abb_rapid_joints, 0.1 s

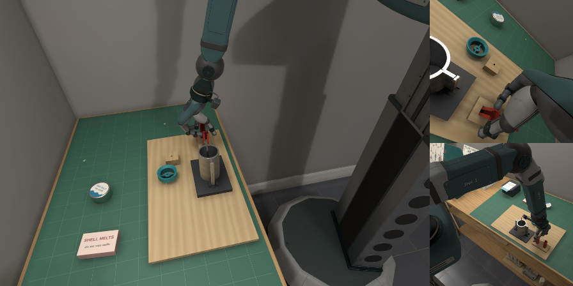R joints 1 83 84 -7 -8, 565 2 67, -29 -8 -95, 95 9 -30, 25, tips 19 -3 125, 20 38 112, 6 36 73. Torso joints 906. Camera 442 625 576, 9 -75 -65, -100 -9 -3
MoveAbsJ [0.9,82.5,84.2,-6.5,-7.8], vmax, fine, tool0;
g_MoveTo 24.7;
Set_thumb [18.7,-2.7,124.6];
Set_index [20.0,38.2,112.1];
Set_middle [5.7,35.6,72.6];
Set_torso [905.8];

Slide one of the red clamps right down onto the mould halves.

MoveAbsJ [0.9,82.6,84.1,-6.6,-7.8], vmax, fine, tool0;
g_MoveTo 24.6;
Set_thumb [18.4,-2.3,124.7];
Set_index [20.0,38.3,112.1];
Set_middle [5.7,35.3,73.1];
